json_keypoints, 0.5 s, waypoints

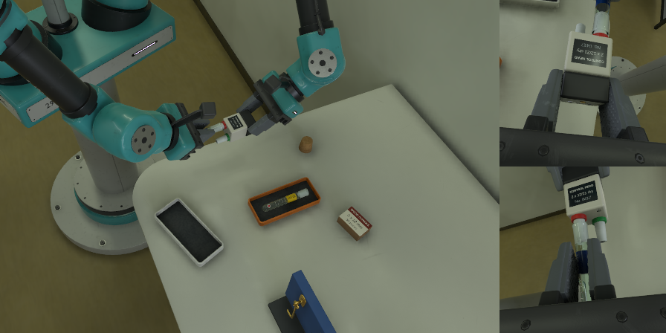R 545 -37 910, 8 80 -59, 91 -30 -29, 13. L 583 65 891, -33 -73 -60, -94 30 15, 39. Camera 966 -420 1599, -35 46 -82, 74 67 6
{"right": {"points": [536.0, -133.6, 981.0, 529.9, -32.3, 914.8, 560.1, -42.4, 905.0]}, "left": {"points": [622.3, 152.8, 963.1, 555.1, 74.3, 895.3, 611.1, 56.3, 886.6]}}

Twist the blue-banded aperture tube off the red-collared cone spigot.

{"right": {"points": [528.0, -132.7, 982.8, 533.4, -35.5, 911.9, 552.0, -41.6, 907.8]}, "left": {"points": [625.9, 152.0, 961.8, 559.7, 72.8, 895.8, 605.8, 58.1, 885.7]}}
